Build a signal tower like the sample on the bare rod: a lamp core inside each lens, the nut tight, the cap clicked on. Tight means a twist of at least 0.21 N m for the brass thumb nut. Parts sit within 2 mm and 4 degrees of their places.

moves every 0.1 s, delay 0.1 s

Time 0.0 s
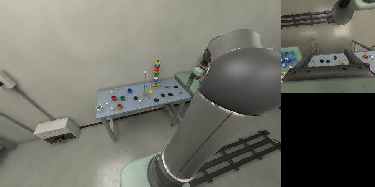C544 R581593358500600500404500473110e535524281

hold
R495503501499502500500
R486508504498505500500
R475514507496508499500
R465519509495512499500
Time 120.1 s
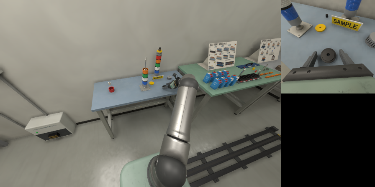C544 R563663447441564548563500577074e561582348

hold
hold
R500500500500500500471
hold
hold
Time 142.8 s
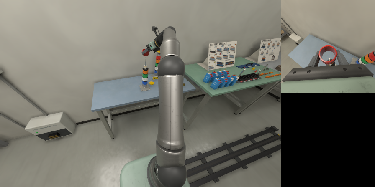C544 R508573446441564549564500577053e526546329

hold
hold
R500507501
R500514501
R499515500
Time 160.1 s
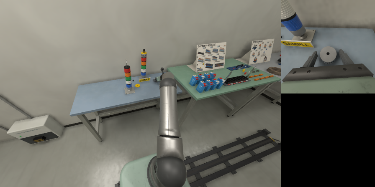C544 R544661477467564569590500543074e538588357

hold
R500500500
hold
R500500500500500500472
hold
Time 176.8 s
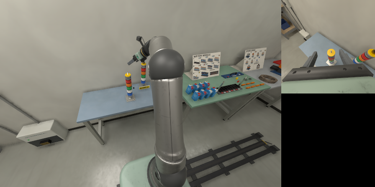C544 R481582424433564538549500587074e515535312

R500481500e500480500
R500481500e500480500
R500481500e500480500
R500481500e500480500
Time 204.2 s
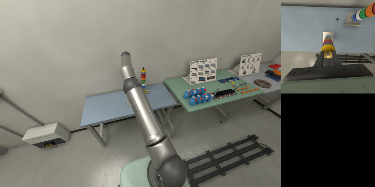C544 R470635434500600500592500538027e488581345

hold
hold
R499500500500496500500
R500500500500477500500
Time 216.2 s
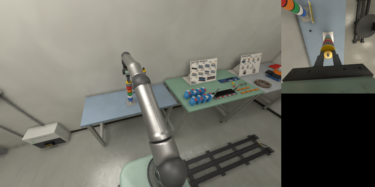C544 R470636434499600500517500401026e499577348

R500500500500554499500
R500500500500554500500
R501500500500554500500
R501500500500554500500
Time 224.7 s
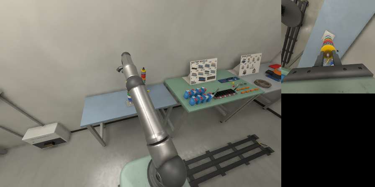C544 R470636434499600500431500573026e492578346

R501500500500554499500
R500501500500554500500
R500501500500554500500
R500501500500553500500
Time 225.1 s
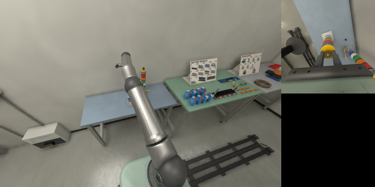C544 R470636434500600500506500600026e490579345

R501501500500554500500
R501501500500542500500
R500501500500521500500
hold
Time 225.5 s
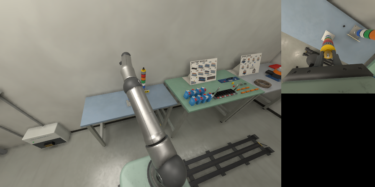C544 R470636434500600500567500574027e488580345

hold
R500501500500510500500
R500501500500517500500
R500501500500513500500
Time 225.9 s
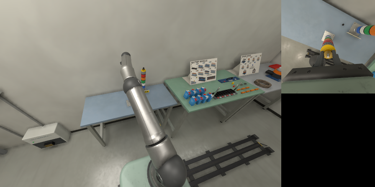C544 R470636434500600501574500568027e488580345

hold
hold
R500500500500501500517
hold
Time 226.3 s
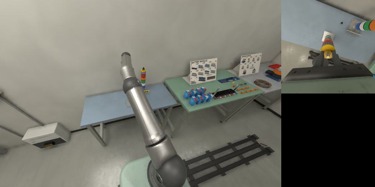C544 R470636434500600501578500562027e488580345

hold
hold
R500499500
R503494497
R507490493501500501500
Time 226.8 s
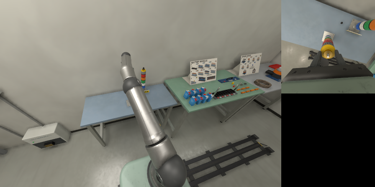C544 R470636434500600501579500562044e488580345

R514495487504500504500
R522506483507500505500
R528519487509500507500e500463473
R531531495511500509497
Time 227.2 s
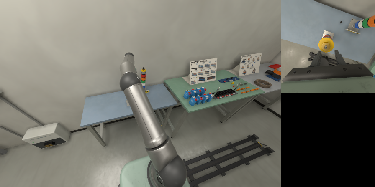C544 R476635429495600506579500562044e487566336

R529540506512501509497
R523542515512501509500
R515543524512502509500
R509543529512502509500
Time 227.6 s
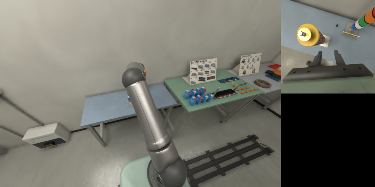C544 R488651431482595523579500561041e492560334

R503542532512502509500
R498541535512503509500
R494540537512503509500
R490539537511503508500
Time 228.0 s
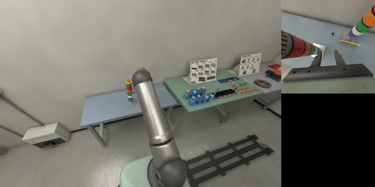C544 R490670444471587540581500558041e501570345

R488538537511504508500
R485537536511503508500
R484536536511503507500
R483534535511503506500
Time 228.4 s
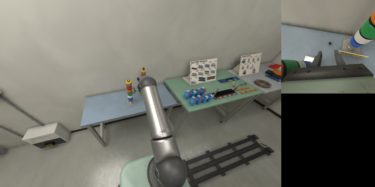C544 R485687460464576555584500554041e510588356

R486527529509503506500
R490518521506502505500
R494509513504501503500
R497503506
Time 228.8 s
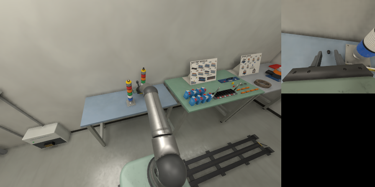C544 R480699472462566565586500551041e514608361

R499500502
hold
hold
hold
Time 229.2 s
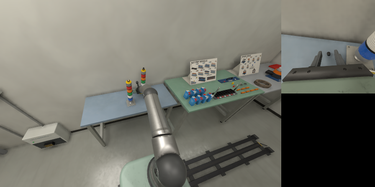C544 R479700473461564566586500551041e514611361

R498506503
R496513506
R495520508
R495522509
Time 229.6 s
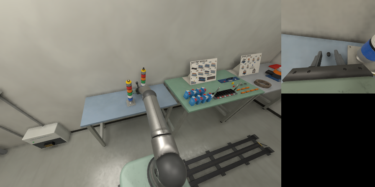C544 R478704475461564566586500551041e513615361

R495520508
R496514506
R498507503
hold
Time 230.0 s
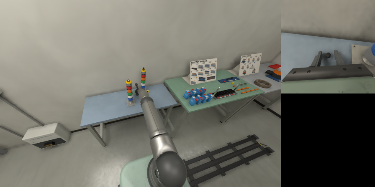C544 R476711478461564566586500551041e510630360

hold
hold
R500500500500500500468
hold
hold
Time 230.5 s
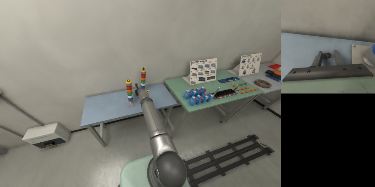C544 R476712478461564566586500551023e510632360

hold
R500495500500500500493
R500484500500500500493
R501472499
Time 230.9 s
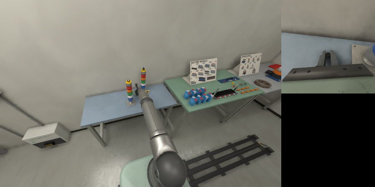C544 R476711478461564566586500551014e510631360

R502465497500499500500
R502461496
R502460494500498500500e499456497
R502460492500497500500e500458496
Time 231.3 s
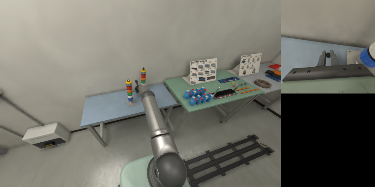C544 R477697477460564566586500551014e510614361

R502460492499497500500
R503460491499497500500
R502460489500497500500
R503460488500497500500
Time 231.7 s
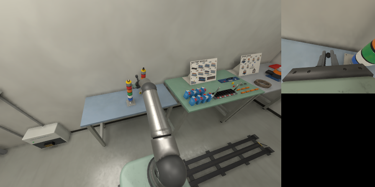C544 R478679473458564564584500555014e511595358

R502460487500496500500
R501460486500496500500
R501459485500496500500
R500459483500495500500
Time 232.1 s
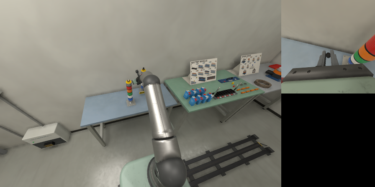C544 R479661468454563562581500559014e513579353

R499459481500495500500
R498459480499495500500
R496459478499495500500
R495460475500495500500
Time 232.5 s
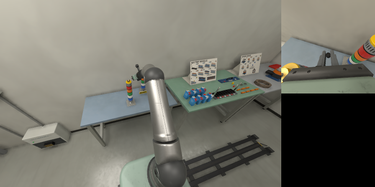C544 R478642459450563559576500565014e514564344

R493461472500496500500
R488466468500496500500
R483474464500496499500
R483485466499497499500
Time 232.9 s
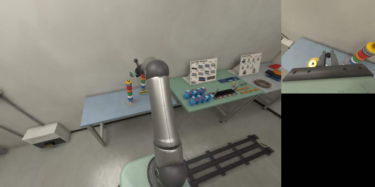C544 R475626447446563556572500569014e514551333

R486496474
R490503485
R495502494
R499501498
